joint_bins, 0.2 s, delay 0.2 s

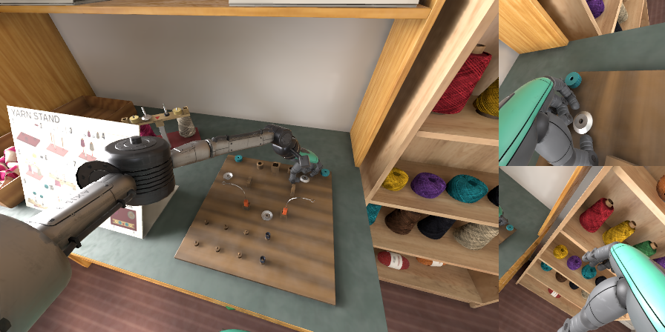R joints 49 91 7 118 98 -101 29, 352 -371 435, 0 1 -100, 100 0 0, 96, tips 15 -12 123, 21 106 124, 4 106 125, -13 107 122, -28 104 102. L joints 77 11 -89 54 91 -42 -15, 600 -58 6, -7 -5 -100, -59 80 0, 25, tips 16 -19 106, 16 -74 107, 7 -43 74, -10 -40 66, -22 -39 59. Torso joints 271. Base. Head 12 39. Camera 126 18 508, 70 17 -70, 21 -98 -2

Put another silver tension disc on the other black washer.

128 128 128 128 128 128 128 255 128 128 128 128 128 128 128 128 128 128 128 128 128 128 128 127 127 128 127 128 128 127 57 128 126 128 128 131 128 128 128 128 128 128 128 128 128 128 128 128 128 128 128 128
